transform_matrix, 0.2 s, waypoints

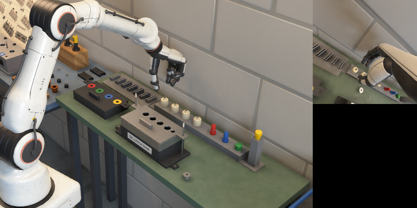R 741 -33 138, -2 0 -100, 98 -21 -2, 50, tips 22 29 177, 33 100 178, 9 100 178, -14 57 94, -30 56 84. Base. Camera -577 -896 1059, 69 47 -54, 57 -82 2
matrix: 0.212 0.977 -0.016 0.741 0.977 -0.212 -0.003 -0.033 -0.006 -0.015 -1.000 0.138; gripper: 0.050; thumb: 0.022 0.029 0.177; index: 0.033 0.100 0.178; middle: 0.009 0.100 0.178; ring: -0.014 0.057 0.094; little: -0.030 0.056 0.084
base: 0.000 0.000 0.000

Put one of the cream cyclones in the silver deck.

matrix: 0.212 0.977 0.003 0.752 0.977 -0.212 0.000 -0.028 0.000 0.003 -1.000 0.106; gripper: 0.043; thumb: 0.022 0.037 0.175; index: 0.033 0.094 0.177; middle: 0.009 0.095 0.176; ring: -0.014 0.057 0.092; little: -0.030 0.056 0.083
